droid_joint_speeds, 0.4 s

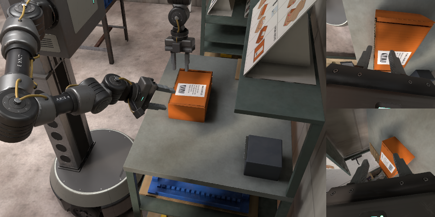R joints 76 69 -106 133 -4 -32 -10, 504 -235 991, 70 51 -50, -40 -30 -87, 61. L joints 92 12 -99 101 -68 -3 82, 497 16 947, 7 -23 -97, 99 -10 10, 42. Torso joints 765. Base. Camera 734 -1055 1725, -21 71 -67, 97 25 -4

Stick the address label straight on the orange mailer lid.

[0.02, 0.01, 0.00, 0.01, -0.02, -0.01, 0.02, 0.45, 0.23, 0.60, 0.00, 0.68, -0.03, -0.09, -0.34, 0.40, -0.006, 0.000, 0.000, 0.000]
